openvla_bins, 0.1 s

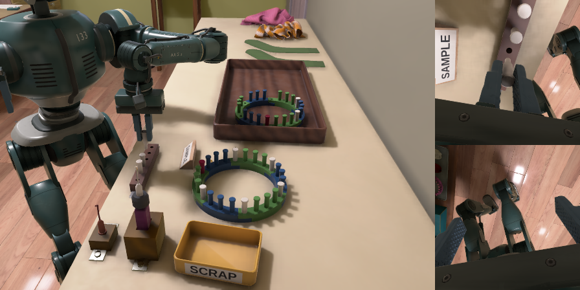R -501 -69 751, 0 86 52, -91 22 -35, 110. L -188 -24 929, 0 86 52, -100 -1 3, 14. Base. Camera 554, 0 -86 -52

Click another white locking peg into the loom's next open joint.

128 128 128 128 128 128 255 139 117 134 128 119 123 1 128 128 128
